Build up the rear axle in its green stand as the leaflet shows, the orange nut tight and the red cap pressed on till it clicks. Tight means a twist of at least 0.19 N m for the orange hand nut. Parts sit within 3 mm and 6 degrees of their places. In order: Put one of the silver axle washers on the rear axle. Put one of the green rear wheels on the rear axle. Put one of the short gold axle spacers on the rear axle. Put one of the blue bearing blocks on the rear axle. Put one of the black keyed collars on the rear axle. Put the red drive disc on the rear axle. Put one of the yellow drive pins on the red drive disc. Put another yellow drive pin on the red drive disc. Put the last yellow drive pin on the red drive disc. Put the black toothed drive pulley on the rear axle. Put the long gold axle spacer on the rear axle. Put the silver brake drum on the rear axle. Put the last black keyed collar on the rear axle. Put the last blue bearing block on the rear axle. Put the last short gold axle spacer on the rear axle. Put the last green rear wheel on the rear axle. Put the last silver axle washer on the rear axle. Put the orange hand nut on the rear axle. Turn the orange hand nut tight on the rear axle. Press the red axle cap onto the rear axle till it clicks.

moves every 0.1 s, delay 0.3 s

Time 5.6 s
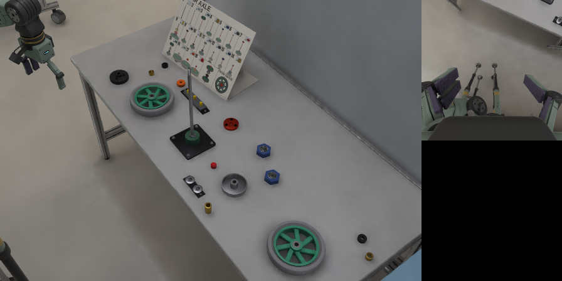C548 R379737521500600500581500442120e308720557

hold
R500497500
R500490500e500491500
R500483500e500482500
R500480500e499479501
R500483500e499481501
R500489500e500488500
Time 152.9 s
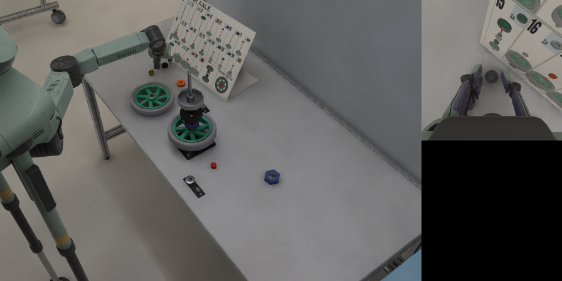C548 R450827655505587549599500489040e375772571

R500500500500500500476
hold
hold
hold
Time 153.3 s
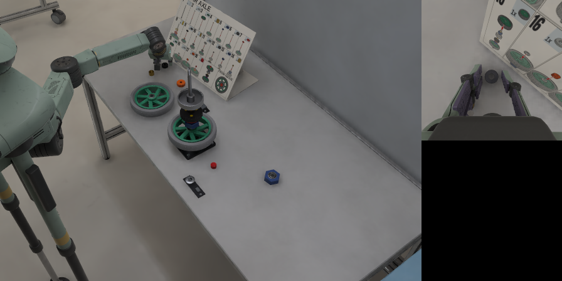C548 R450828655505587549599500489040e375772570

hold
hold
hold
hold
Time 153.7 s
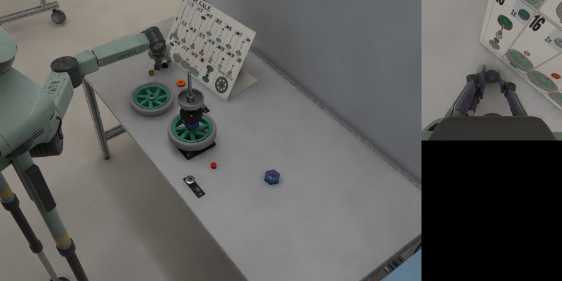C548 R450828655505587549599500489025e375772570

R500494498
R501482495500501500500
R504471486500503500500
R508468473500506500500
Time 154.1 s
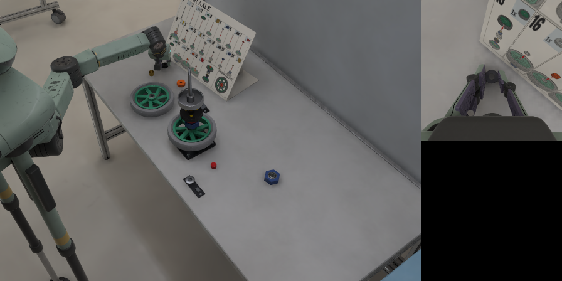C548 R450827655505587549599500489025e374772571

R511467464500508500500
R512466461500508500500e484489499
R512466460499509500500
R512466460499509500500
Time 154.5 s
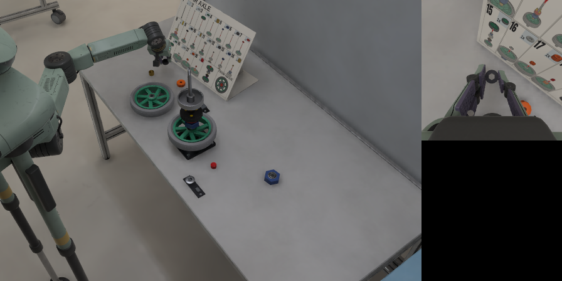C548 R453816647509586550598500482025e370767571

R513465459499509500500
R512466459499509500500
R512466459499509500500
R512466460500509500500e502487500
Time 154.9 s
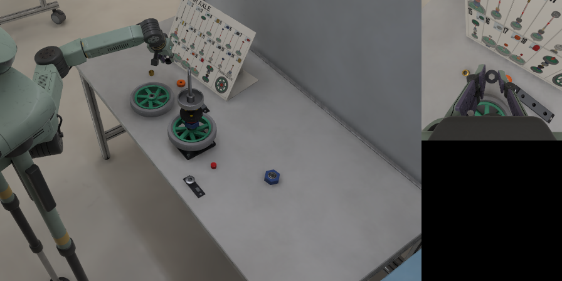C548 R458801629515586548595500470025e364762570

R513466460500509501500
R513466460499509500500
R513466459499509500500
R512465459500509500500
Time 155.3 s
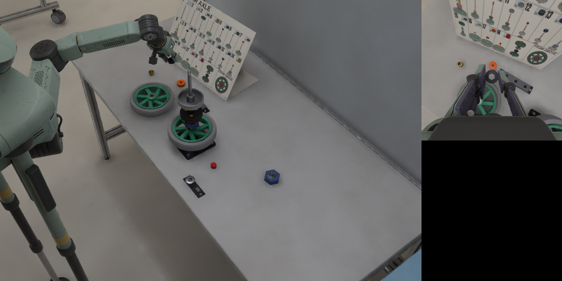C548 R463787612521586546590500457025e363755570

R513465458500509500500
R513466459499509500500
R513466460499509500500
R512466460500509500500e516484498
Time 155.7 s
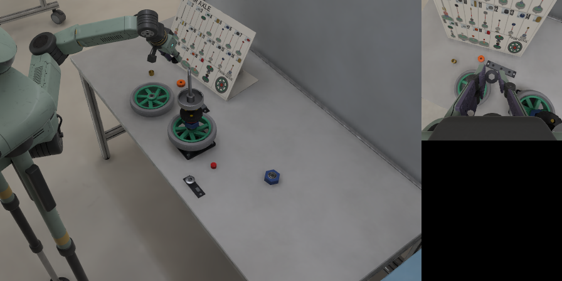C548 R469770592528586542583500444025e366745570

R513465459500509500500
R512466460500509500500
R512466459499509500500
R512466460499509500500
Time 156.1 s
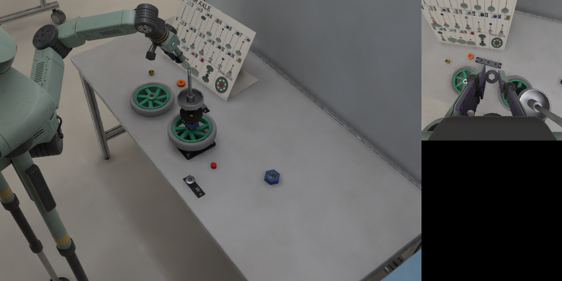C548 R475755575533586538575500434025e373737569

R512466460500509500500
R512467460500509500500
R511474465500507500500
R508486474500506500500
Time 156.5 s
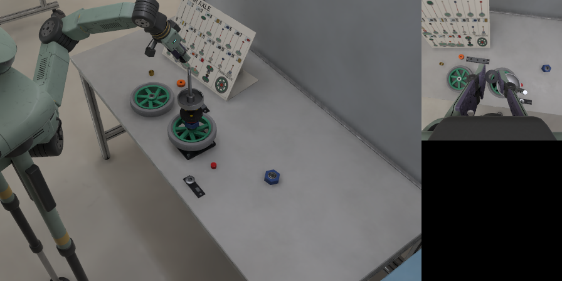C548 R480740557538587533565500424025e381727566

R505495483
hold
hold
hold
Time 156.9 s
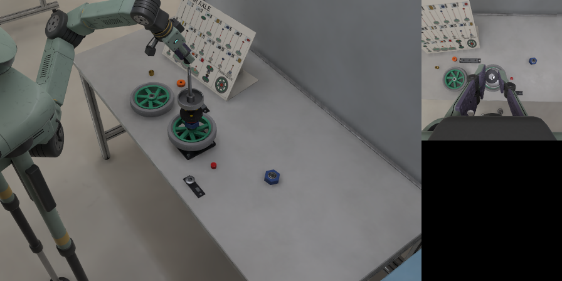C548 R483733545541586530558500419025e387722563

hold
R501508500500501500500
R501515500
R500516500500501500500e499512505
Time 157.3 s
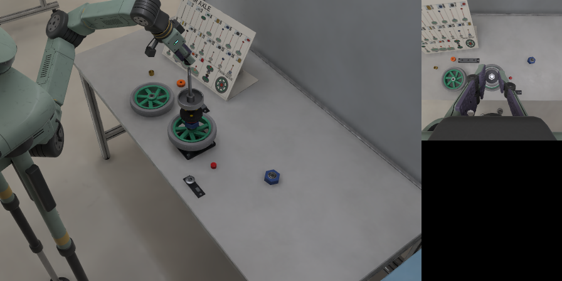C548 R484733545541587529558500419025e387722563

R500515500
R500517500
R500519500
R500520500
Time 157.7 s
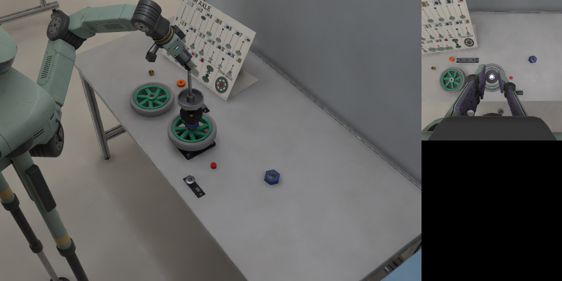C548 R484739545541586529557500418025e387726565

R500521500
R500526500
R500532500
R500535500
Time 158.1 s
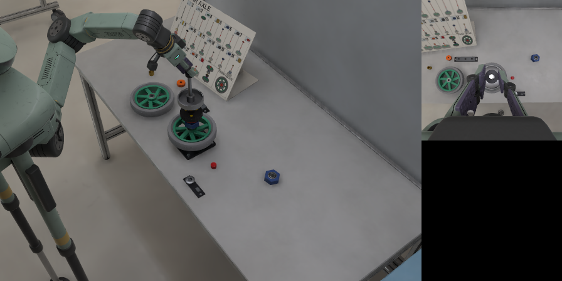C548 R484748545541586529557500418025e385730567

R500535500e497519505
R499527500e498517504
R499518500
R500509500
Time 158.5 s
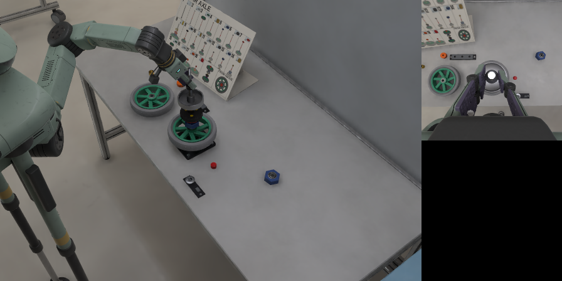C548 R484763545541586529557500418025e384738569

hold
hold
R500501500500500500512
hold
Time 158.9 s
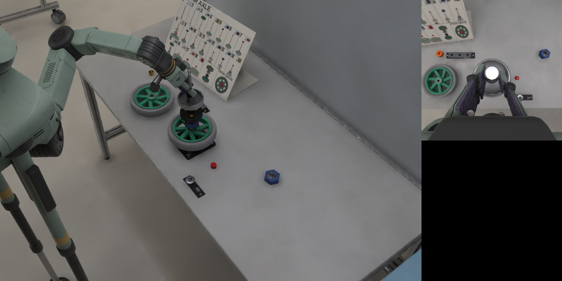C548 R484767545541586529557500418025e383741569

hold
hold
R499498500
R493490495
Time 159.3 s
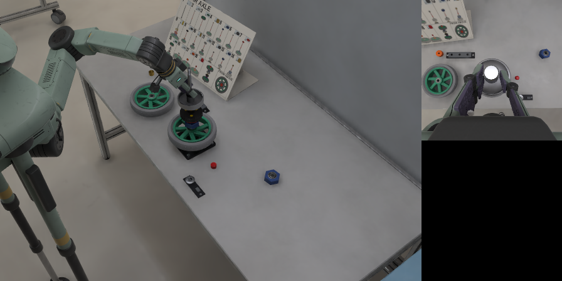C548 R484768545541586529557500418036e383741569

R485482488500500500527
R480482477500499500500
R483489468500497501500
R503501466500494501500
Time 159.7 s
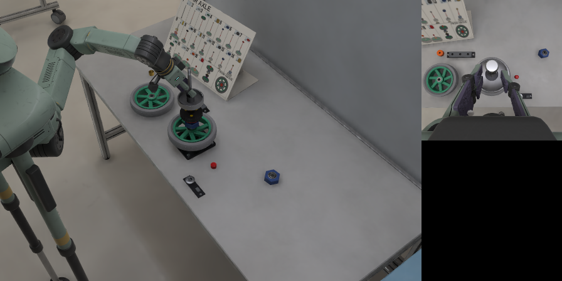C548 R481764542541586529557500418038e382738569

R526513468499491500500
R537519470499491500500e553489487
R538519470500491500500e556492483
R537518470500491500500e555496480
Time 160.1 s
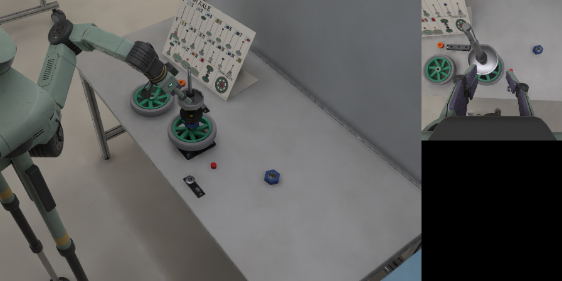C548 R480762530539586532562500422063e386733567

R538519470500491500500
R540520471500491500500
R539520473500491499500
R539521474500491499500
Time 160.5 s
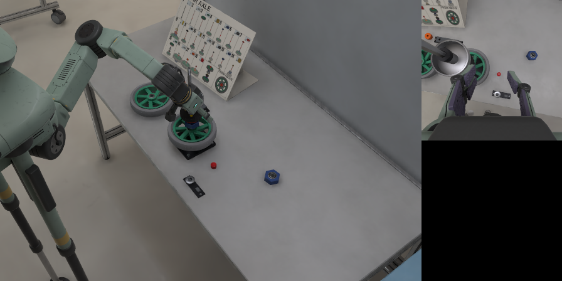C548 R496771517534587537573500432064e409729560

R540524476500490499500
R540526480500491499500
R541528483500491499500
R541530488500490499500e534523468
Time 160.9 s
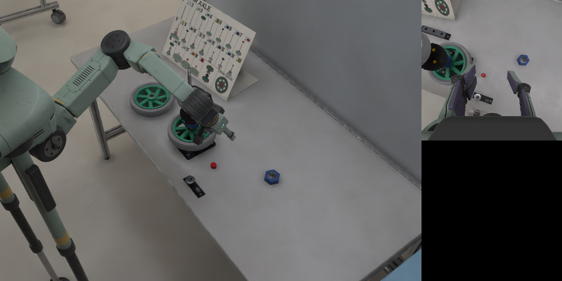C548 R516781505527587542583501445064e436730544

R540531491499490499500
R540533495499491499500
R540534498500491499500
R539536502500491499500
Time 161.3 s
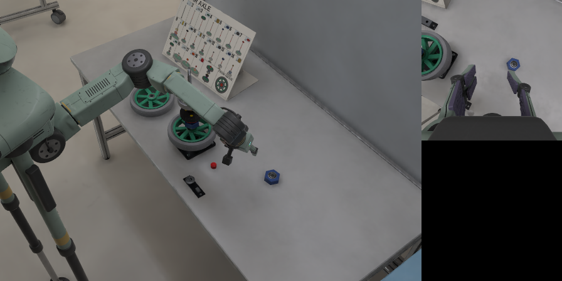C548 R533794499520587545591501458064e451739529

R536535505500491499500
R529528506500493499500
R521521505501496499500
R512512504501498499500
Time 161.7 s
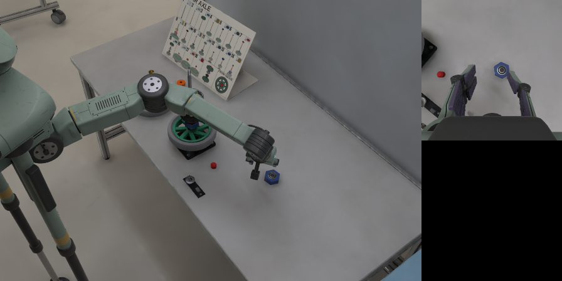C548 R550808500514587548596501471064e462749513

R504505502
hold
hold
hold
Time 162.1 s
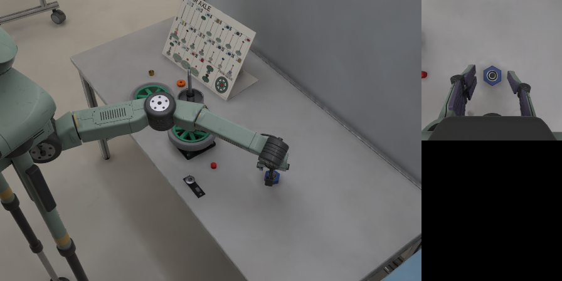C548 R555814501512586549597501476064e465754505

hold
R500510500
R500521500
R500527500
R501525501
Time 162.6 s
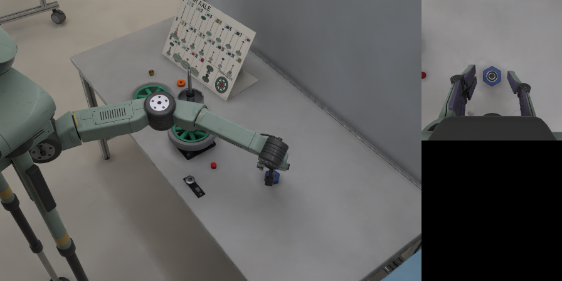C548 R555814501512586549597500475064e465755505

R501518500
R500512500
R500507500
R500504500
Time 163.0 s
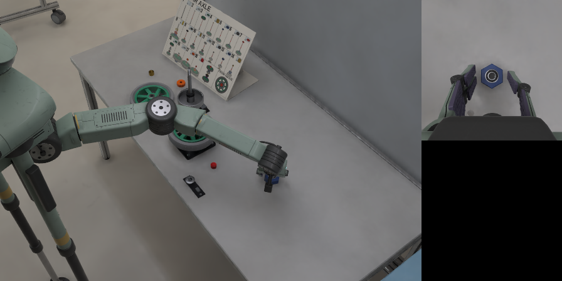C548 R555825501512586549597500476064e465760504

hold
hold
R500500500500500500476
hold
